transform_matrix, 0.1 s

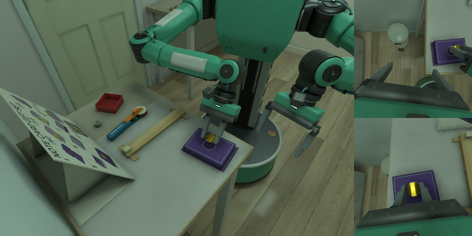R 638 46 68, 51 -5 -86, -9 -100 0, 36. L 607 232 122, 34 -14 -93, -36 -93 1, 109. Base. Camera 1087 213 598, -61 -39 -68, -50 86 -5
right matrix: 0.857 -0.087 0.508 0.638 -0.072 -0.996 -0.048 0.046 0.511 0.005 -0.860 0.068; gripper: 0.036
left matrix: 0.866 -0.363 0.343 0.607 -0.335 -0.932 -0.141 0.232 0.370 0.007 -0.929 0.122; gripper: 0.109
base: 0.000 0.000 0.000

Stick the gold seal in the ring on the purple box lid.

right matrix: 0.857 -0.087 0.508 0.639 -0.073 -0.996 -0.047 0.046 0.511 0.003 -0.860 0.059
left matrix: 0.866 -0.363 0.343 0.607 -0.335 -0.932 -0.140 0.232 0.370 0.007 -0.929 0.123
